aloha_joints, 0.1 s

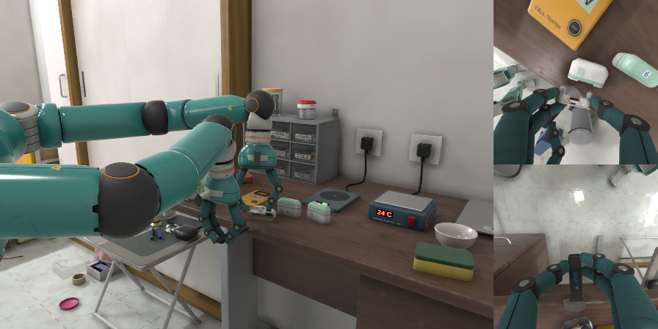R joints 117 27 -63 72 81 -93 -69, 569 76 10, 3 10 -99, -74 67 4, 13, tips 0 -17 145, 12 13 146, -12 14 146. L joints 116 51 -63 63 -88 97 29, 653 159 48, -5 -12 -99, 98 -18 -3, 41, tips 0 30 146, 12 -31 147, -12 -25 146. Torso joints 272. Camera 536 -670 365, 11 96 -25, 99 -12 0
[2.021, 0.883, -1.095, 1.095, -1.532, 1.692, 0.498, 0.32, 0.000, 0.030, 0.146, 0.012, -0.031, 0.147, -0.012, -0.025, 0.146, 2.037, 0.464, -1.107, 1.256, 1.413, -1.616, -1.198, 0.11, 0.000, -0.017, 0.145, 0.012, 0.013, 0.146, -0.012, 0.014, 0.146, 0.272]

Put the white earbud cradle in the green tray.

[2.042, 0.960, -1.095, 1.159, -1.491, 1.729, 0.463, 0.20, 0.000, 0.026, 0.145, 0.012, -0.025, 0.146, -0.012, -0.025, 0.147, 2.043, 0.466, -1.104, 1.258, 1.415, -1.621, -1.197, 0.00, 0.000, 0.008, 0.133, 0.012, -0.008, 0.136, -0.012, -0.007, 0.137, 0.269]
